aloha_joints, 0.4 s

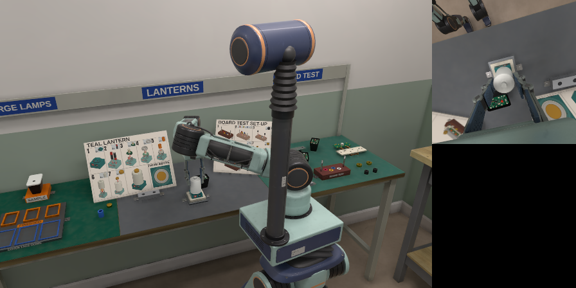R joints -68 72 -78 99 -107 -76 158, 507 179 102, 0 0 -100, 9 100 0, 50. Torso joints 377. Base. Camera -757 617 907, 83 -36 -42, -41 -91 -2
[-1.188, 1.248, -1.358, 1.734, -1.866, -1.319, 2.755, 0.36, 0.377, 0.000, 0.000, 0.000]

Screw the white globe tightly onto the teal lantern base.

[-1.188, 1.248, -1.357, 1.733, -1.865, -1.318, 2.756, 0.47, 0.377, 0.000, 0.000, 0.000]
